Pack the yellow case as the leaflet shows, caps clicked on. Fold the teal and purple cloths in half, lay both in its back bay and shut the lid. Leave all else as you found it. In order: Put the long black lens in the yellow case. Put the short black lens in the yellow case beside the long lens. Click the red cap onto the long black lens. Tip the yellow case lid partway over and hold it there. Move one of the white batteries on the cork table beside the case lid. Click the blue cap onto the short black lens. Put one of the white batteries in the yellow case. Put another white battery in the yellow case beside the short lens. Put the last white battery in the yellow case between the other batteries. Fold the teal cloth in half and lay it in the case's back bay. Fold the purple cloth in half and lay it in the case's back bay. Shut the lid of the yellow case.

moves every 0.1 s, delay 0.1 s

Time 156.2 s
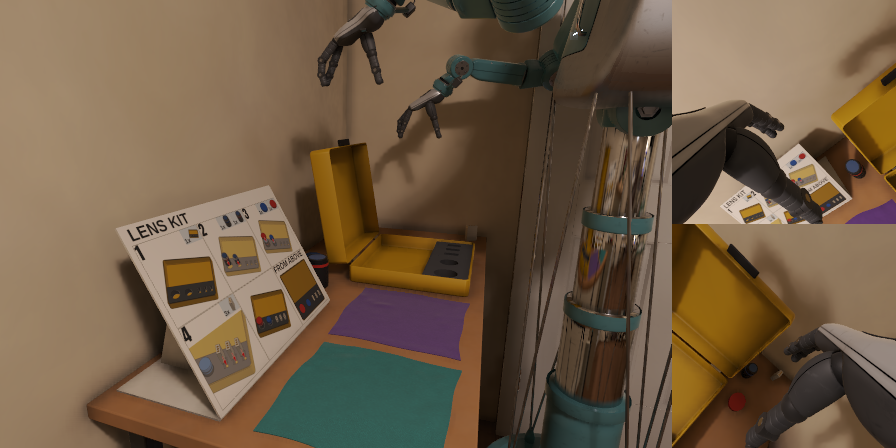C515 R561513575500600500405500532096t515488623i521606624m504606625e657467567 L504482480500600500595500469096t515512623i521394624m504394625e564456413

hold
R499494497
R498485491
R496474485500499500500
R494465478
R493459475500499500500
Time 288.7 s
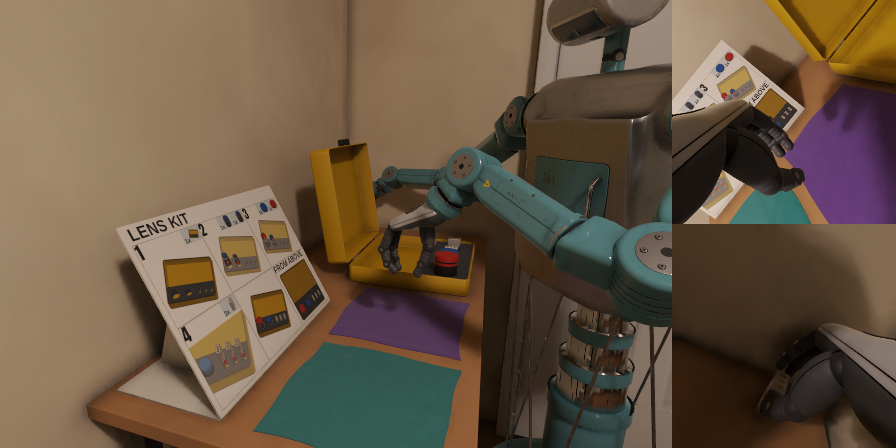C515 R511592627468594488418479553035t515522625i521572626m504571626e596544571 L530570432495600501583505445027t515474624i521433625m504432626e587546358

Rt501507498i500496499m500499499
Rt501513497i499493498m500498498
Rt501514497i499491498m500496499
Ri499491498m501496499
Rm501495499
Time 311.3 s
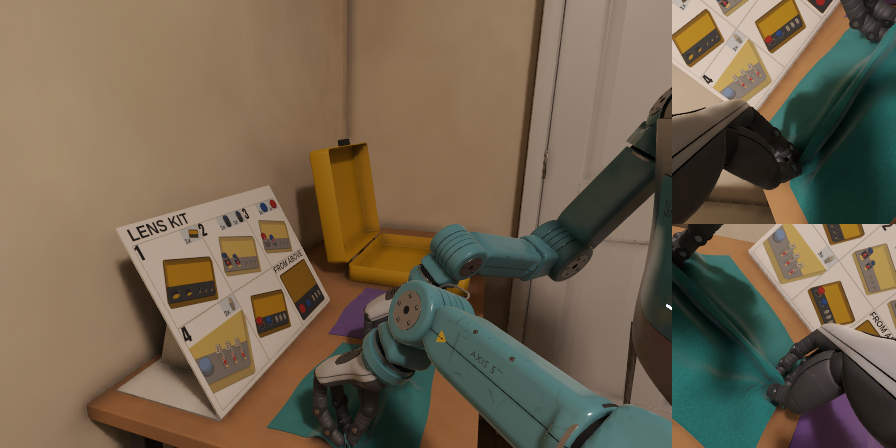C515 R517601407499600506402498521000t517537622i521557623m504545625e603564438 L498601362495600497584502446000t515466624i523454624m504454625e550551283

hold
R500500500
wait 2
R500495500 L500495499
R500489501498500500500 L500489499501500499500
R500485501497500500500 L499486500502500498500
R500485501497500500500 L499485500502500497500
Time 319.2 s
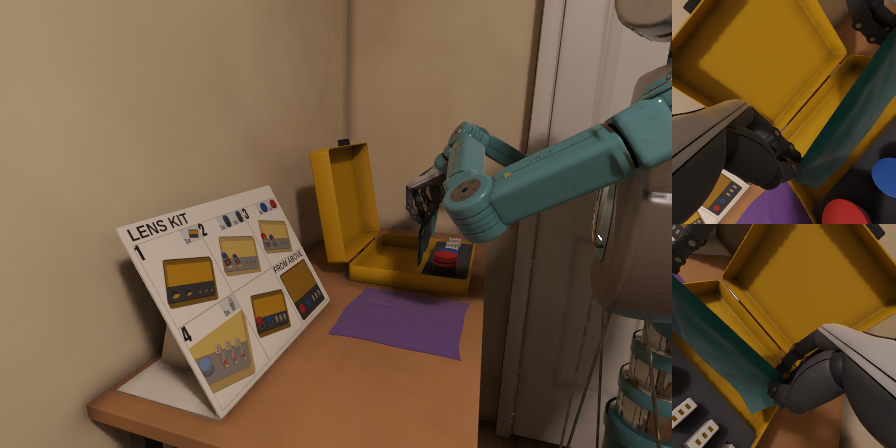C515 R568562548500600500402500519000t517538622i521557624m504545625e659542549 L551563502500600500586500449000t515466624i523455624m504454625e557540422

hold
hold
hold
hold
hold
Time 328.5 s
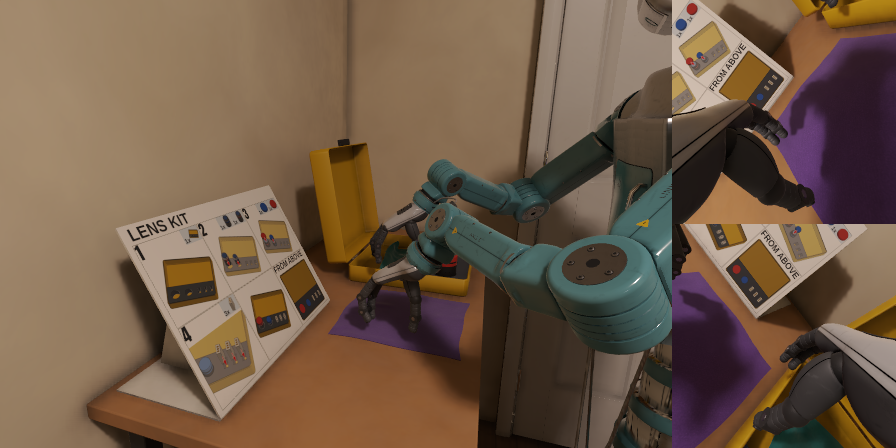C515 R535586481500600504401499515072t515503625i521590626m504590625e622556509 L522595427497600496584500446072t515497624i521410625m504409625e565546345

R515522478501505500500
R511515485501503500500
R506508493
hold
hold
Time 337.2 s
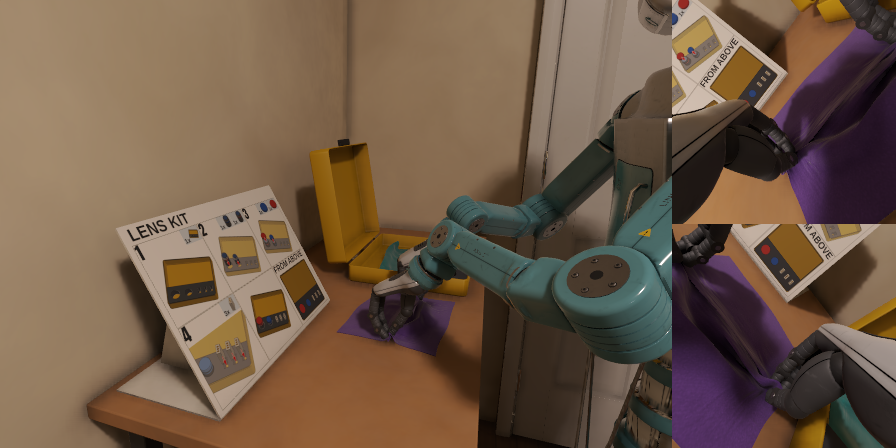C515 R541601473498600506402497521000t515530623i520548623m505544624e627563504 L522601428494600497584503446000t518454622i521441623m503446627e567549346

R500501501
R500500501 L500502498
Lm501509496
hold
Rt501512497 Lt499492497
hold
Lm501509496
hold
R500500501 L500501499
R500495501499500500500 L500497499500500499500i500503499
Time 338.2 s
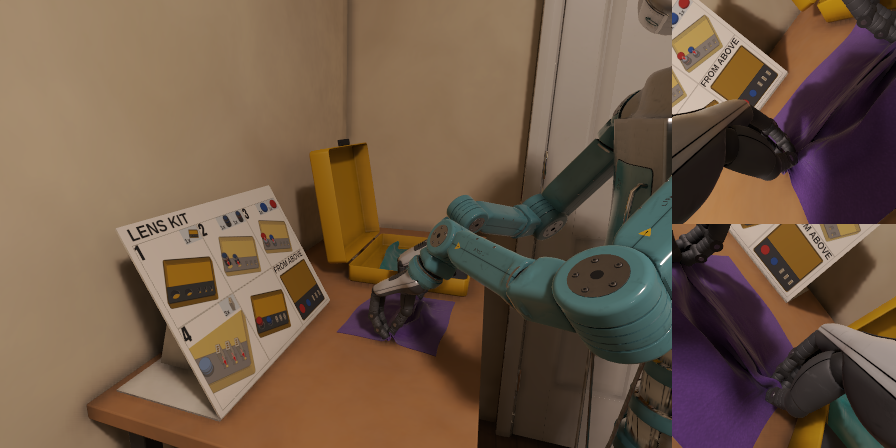C515 R541601473499600506402497521000t515531623i520548623m505544625e628562504 L522601428494600497584503446000t518453622i521442623m504447627e567549346

R500490501498500499500 L500491499501500498500
R500487500497500499500 L500487499501500498500
R500486500497500500500 L500486499501500498500
R500486500497500500500e496495505 L499486500502500498500
R500488500498500499500 L499487500502500497500t499492497m500507497
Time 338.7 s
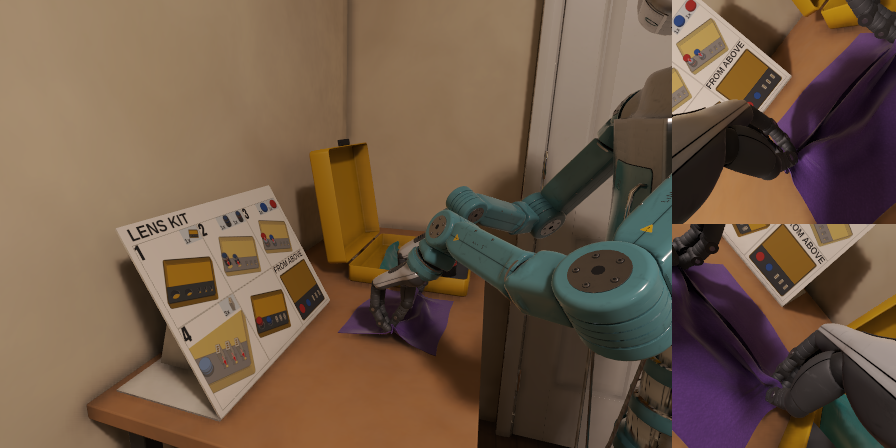C515 R541595473499600502402499521000t515531624i520548623m505545625e626561506 L522595427498600499584501446000t518453622i521442623m504450626e566546344

R500492500 L500492500
hold
L500500500i499505499
Lm501504498
Lt499492497
hold
R500499500 L500499500
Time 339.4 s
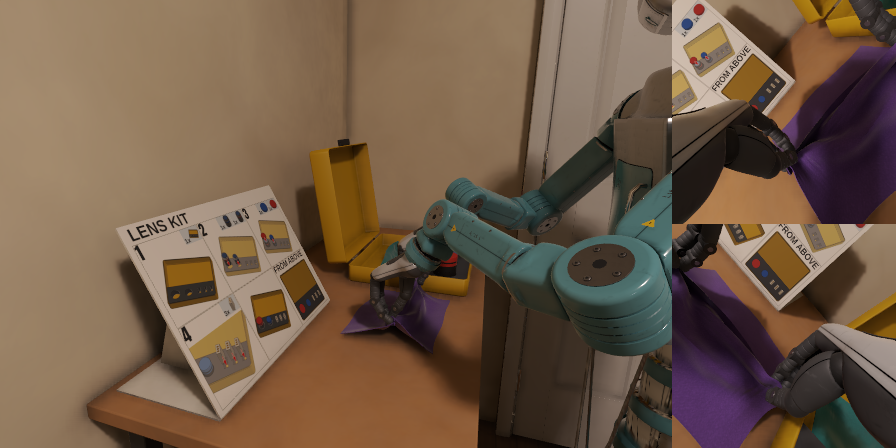C515 R541592473500600500402500521000t515531624i520548623m505545625e626560507 L522593427500600500584500446000t518452622i521441624m504454625e565545344

R500493500 L500492500i500506498m501505497
R500484500 L500484500
R500479500 L500479500
R500475500 L500476500
R499466500 L500467500e490486500
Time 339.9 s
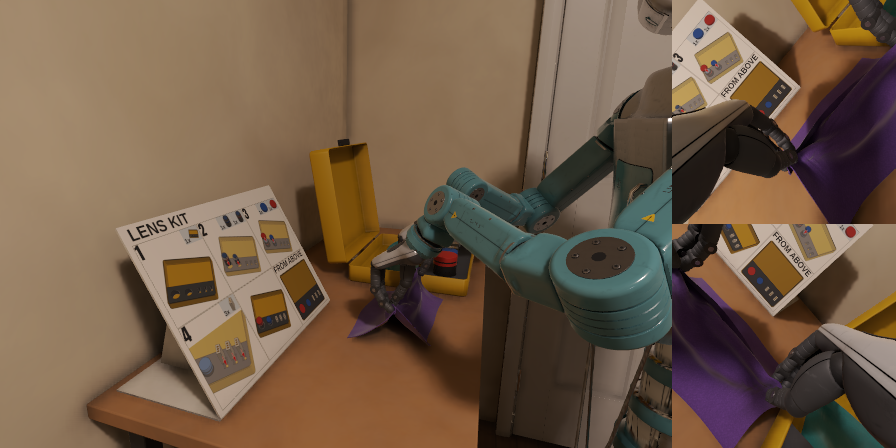C515 R541584473500600500402500521000t515531624i520548623m505545625e623558507 L522584427500600500584500446000t519452622i521441624m504454625e563543344

R499457503 L500457502500499500500e487482503
R498453512500497500500 L502453510500497500500e485484514
R497454523500494500500 L506454520500495500500e484487527
R495463536500491500500 L509462532499492500500e484490541
R493473546500489500500 L511473541499489500500e487493552
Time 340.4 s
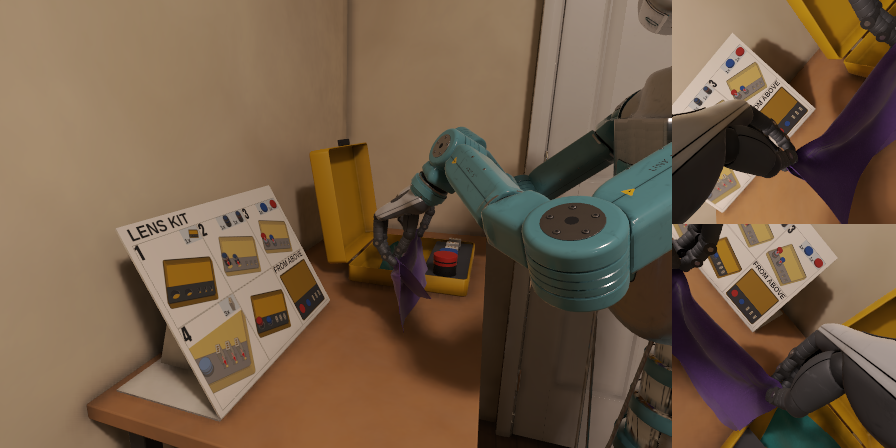C515 R540561482500600500401500513000t515531624i520548623m505545625e617549514 L525561435500600500588500453000t519452622i521441624m504454625e555535354

R492490551500488499500 L513490546500487500500e493499556
R492504550499488500500 L514505546500487500500e500503554
R494511540499490500500 L511511537500490500500
R496511528500494500500 L508510526500493500500
R498507514500497500500 L504507512
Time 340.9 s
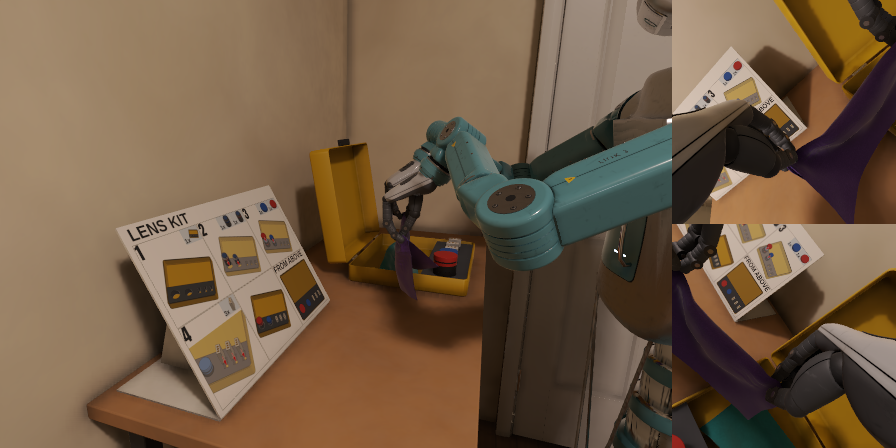C515 R537561504501600500400501495000t515531624i520548623m505545625e622545525 L531561455500600500596500470000t519451622i521441624m504454625e555535376

hold
L500501500
hold
hold
hold
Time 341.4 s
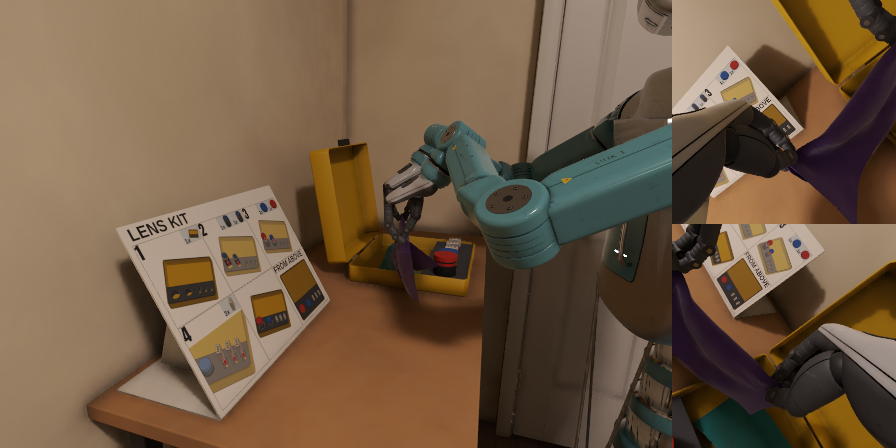C515 R537562506500600499400500494000t515531624i520548623m505545625e623545526 L531562457500600500596500472000t519451622i521441624m504454625e556536380

hold
hold
hold
hold
hold
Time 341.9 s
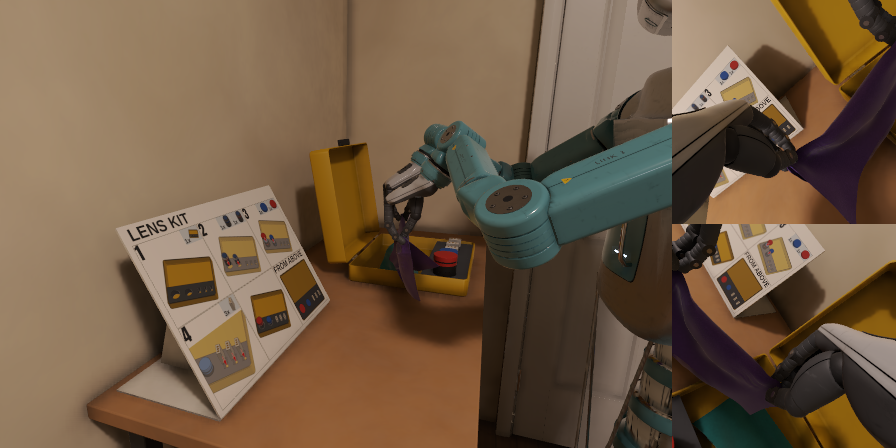C515 R537562506500600499400500494000t515531624i520548623m505545625e623545526 L531562457500600500596500472000t519451622i521441624m504454625e556536380

hold
B500500499
B500496491
B501490475
B502483458
B502478446
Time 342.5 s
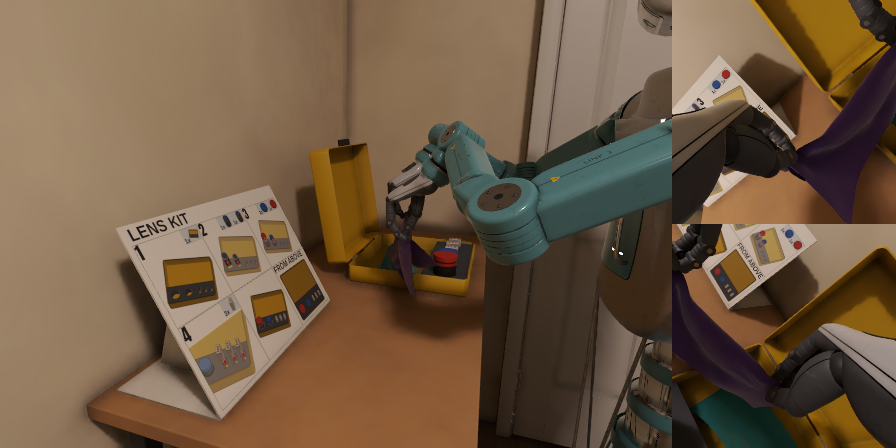C515 R542562515500600500400500499000t515531624i520548623m505545625e628545529 L534562466500600500594500467000t519451622i521441624m504454625e555536385

B501476442
B501477445
B501482455
B501488470
R499500499501500500500 B501495487
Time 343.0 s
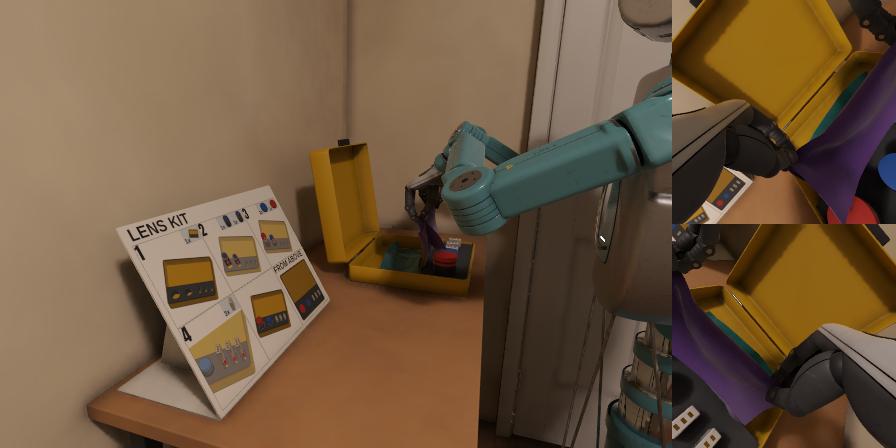C515 R569562549500600499402500519000t515531624i520548623m505545625e658545546 L551562503500600500586500448000t519451622i521441624m504454625e555536422

hold
hold
hold
hold
R500500500
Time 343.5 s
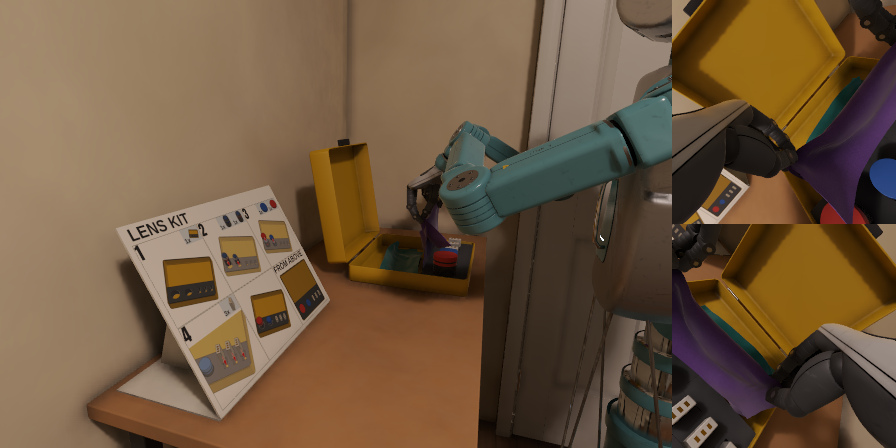C515 R569562549500600500402500520000t515531624i520548623m505545625e658545546 L551562503500600500585500448000t519451622i521441624m504454625e555536422

hold
hold
hold
hold
hold
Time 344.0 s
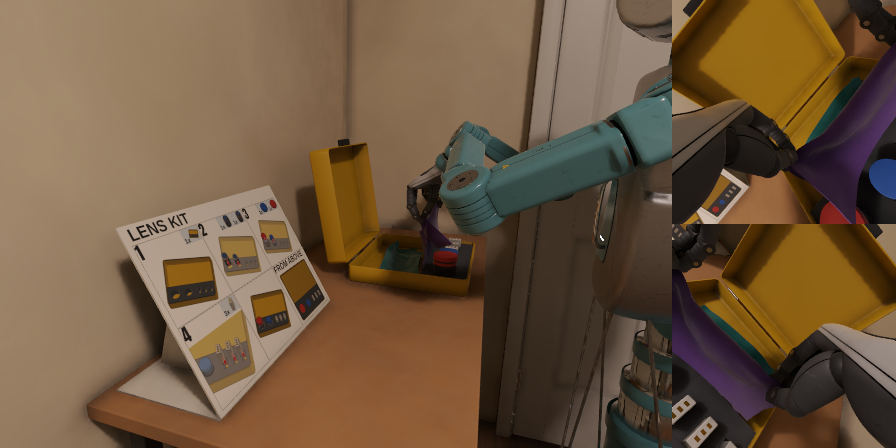C515 R569562549500600500402500520000t515531624i520548623m505545625e658545546 L551562503500600500585500448000t519451622i521441624m504454625e555536422

hold
hold
hold
hold
R500502500 L500501500
R499509500 L499509500
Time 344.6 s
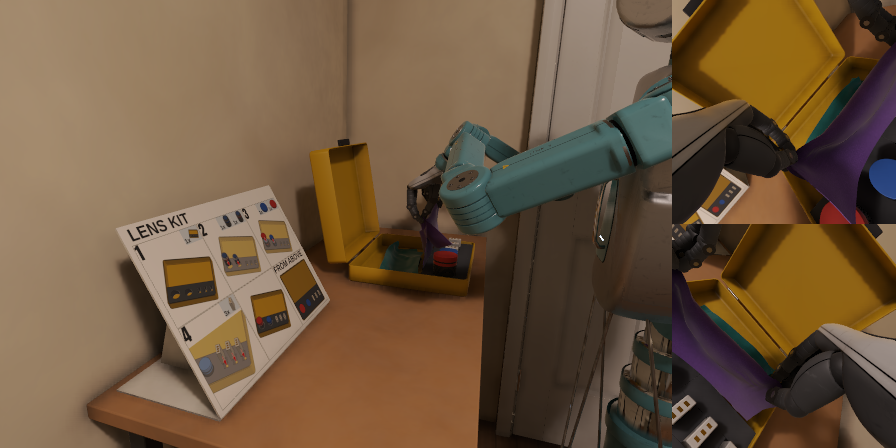C515 R569562549500600500402500520000t515531624i520548623m505545625e658545546 L551562503500600500585500448000t519451622i521441624m504454625e555536422

R498518500 L498519500
R497525500 L497525500
R496528501 L496527501
R493528502 L494528502
R490527503 L490527503
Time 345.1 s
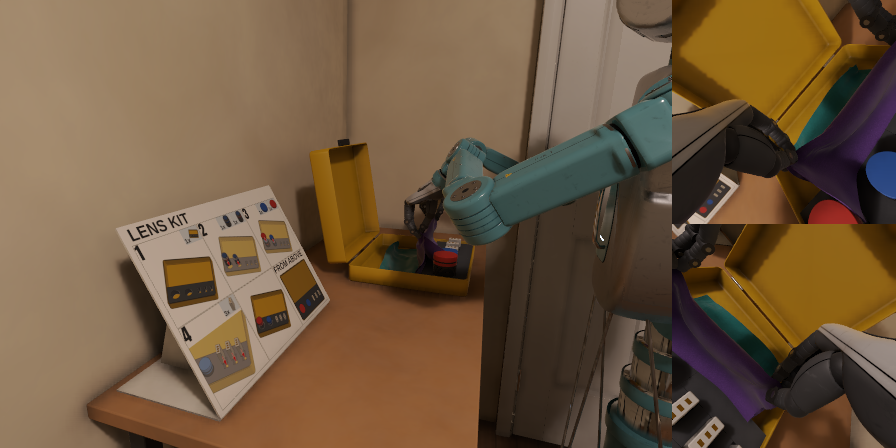C515 R567575550500600500402500520000t515531624i520548623m505545625e659549543 L549575503500600500585500448000t519451622i521441624m504454625e557541419

R485525505 L485525505
R481523507 L481523506
R479521507 L479521508
R478520508 L478520508
R477519509 L478519509e501497507
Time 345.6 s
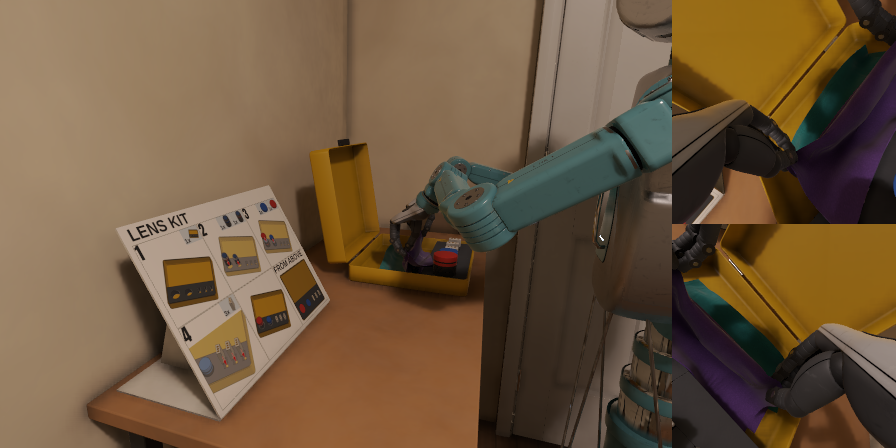C515 R558587553500600500402500519000t515531624i520548623m505545625e654549539 L541587506500600500585500448000t519451622i521441624m504454625e559543420

R477518509 L478518509
R480516508 L480516507
R483513507 L482513506
R485511506 L485511506
R487510505 L487510505
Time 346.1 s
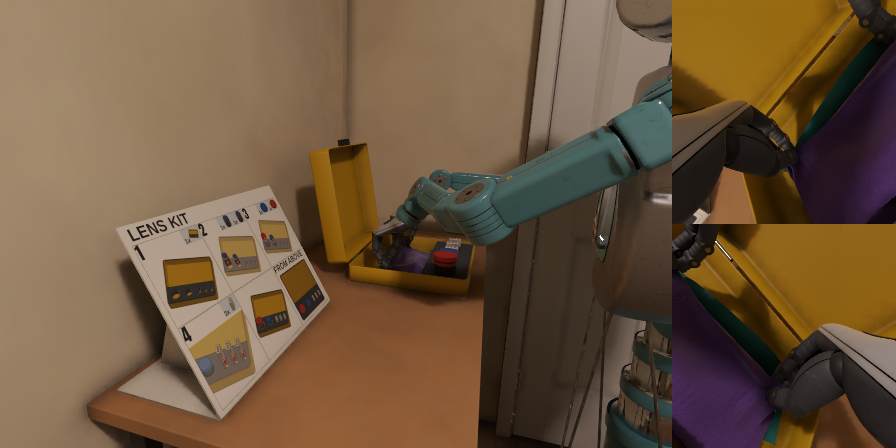C515 R548595557500600500402500519000t515531624i520548623m505545625e641544535 L530595510500600500585500448000t519452622i521441624m504454625e560542424

R492506502 L492506503
hold
Lm500505498
hold
hold
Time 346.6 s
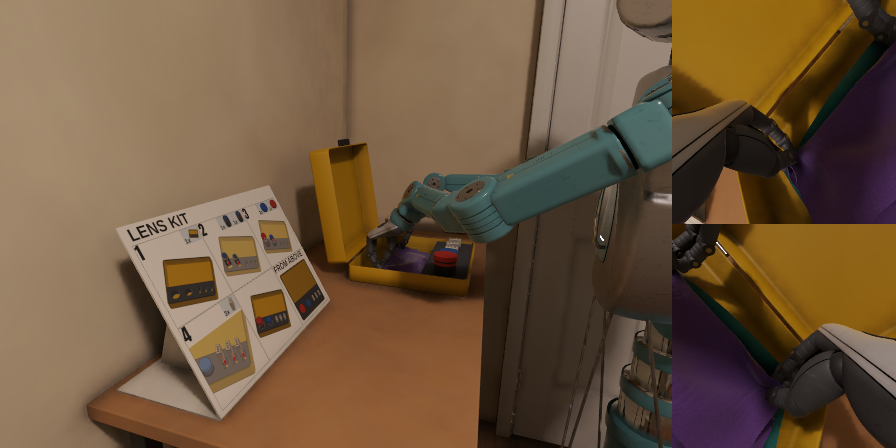C515 R545597558500600500402500519000t515531624i520548623m505545625e636541532 L527597512500600500585500448000t518451622i521441624m504455625e561542427

hold
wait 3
R495500501 L496500502
R491500503 L492500503
Rt501509498i500500499m499502499 L494500503t498498498i500504499m500498499
R498500501t500503500i501509502m499512501 L498500501t497509501i500499501m500488501
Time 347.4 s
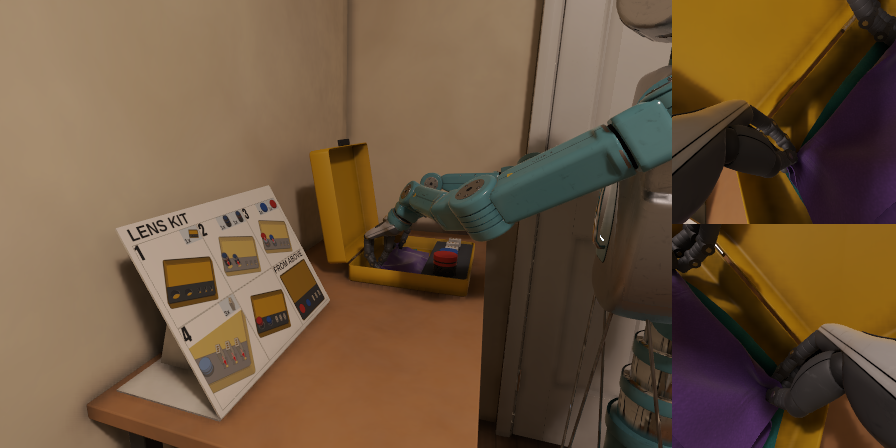C515 R543597559500600500402500519000t515531624i520548623m505545625e634538531 L525597512500600500585500448000t518451622i521441624m504455624e561541428

Rt500499501i501514503m499513501 Lt497517502i500496501m500486501
Rt500496501i500513502m500515500 Lt497519503m500482502
Rt500497501m500509500 Lt498514502
Ri500503500 Lt499505500m500495500
hold
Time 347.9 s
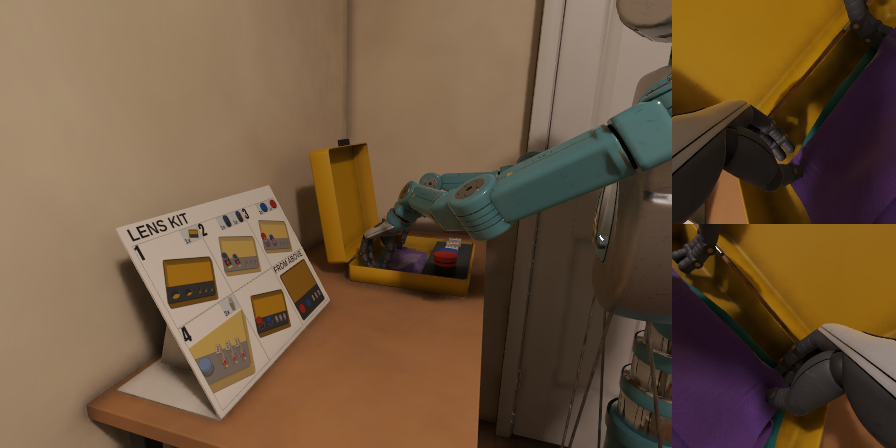C515 R542597559500600500402500519018t515530625i521563626m504563625e633538531 L525597512500600500585500448019t515471624i521437625m504436625e561541428

Lt500499500
R498499501501500502500 L498499501501499502500
R496498501502500505500 L496498502502499504500
R495498501502500506500 L495498502502500506500
R496498502502500506500 L495498501502500506500
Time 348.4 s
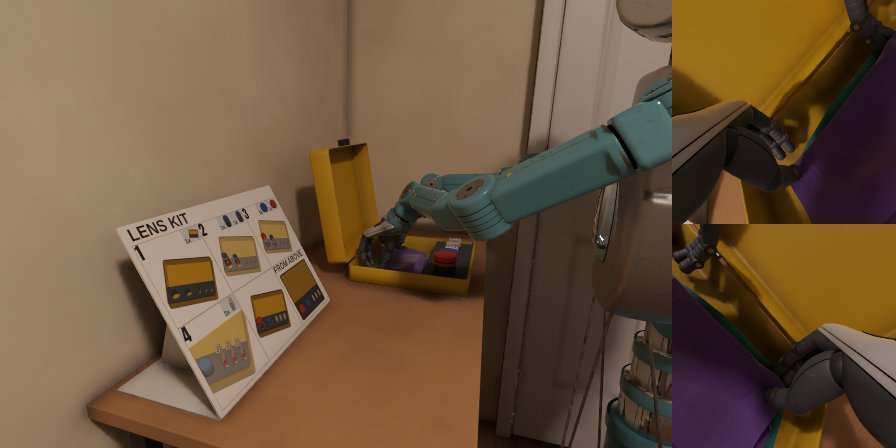C515 R541597559496600502402495519018t515530625i521563626m504563625e634539531 L524597513496600502586504449018t515470624i521437625m504436625e561541428

R496496502502500506500 L496497502502500506500
R496494502502500505500 L497493502502500505500
R499486500501500501500 L500484500501500502500
R504475498499500497500 L504475498499500498500
R512465496498500494500 L512466494497500494500e488487494
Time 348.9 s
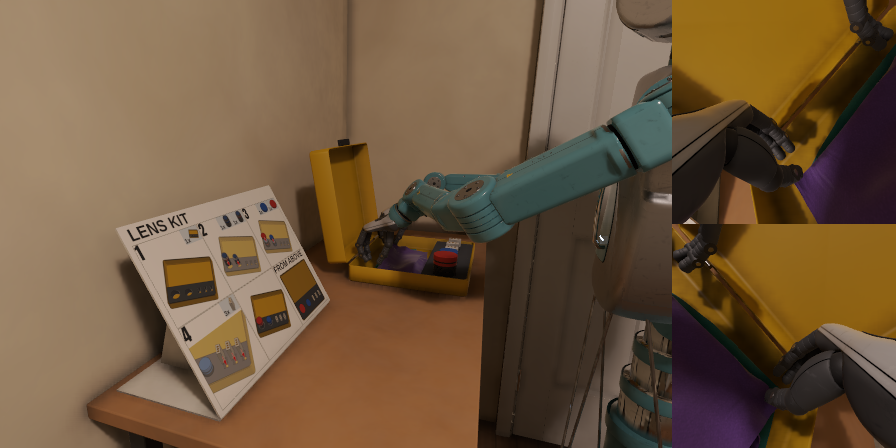C515 R540592560489599504402489519018t515530625i521563626m504563625e636541532 L522592513489599504585512449018t515470624i521437625m504436625e561541426

R518460495498500492500t500498500i500502500m500502500 L520462489497500492500e486487491
R515455499500501493500t500492500i500508500m500508500 L524467477497500493500e486494479
R509450504504503496500t500489500i500511500m500511500 L523474464498500495500
R503447510507505498500i500508500m500508500 L515480454
R499447513509505499500 L503483451499500498500
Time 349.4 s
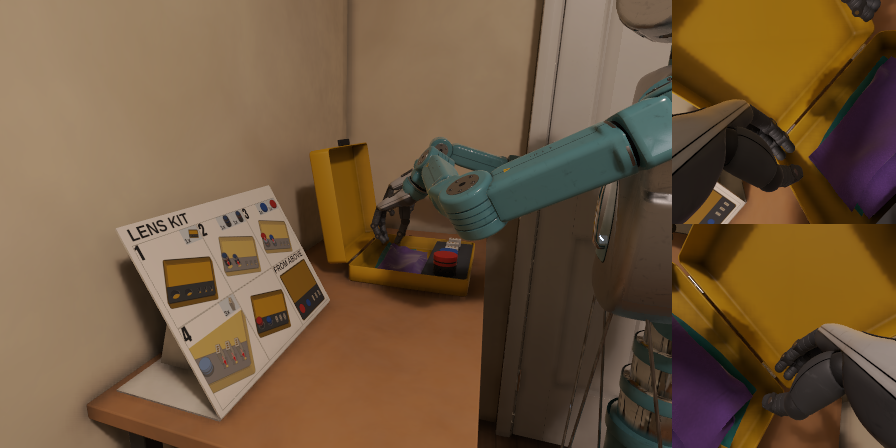C515 R546568560499600507403497522035t515522625i521572626m504572625e640537539 L533575501499600501586501449018t515470624i521437625m504436625e554538417

R496447515510505500500 L483486458
R496448515510506500500 L466487468
R496450517511506500500 L464490478
R496454518512506500500 L472493486e494489487
R496466516511506500500 L485496493
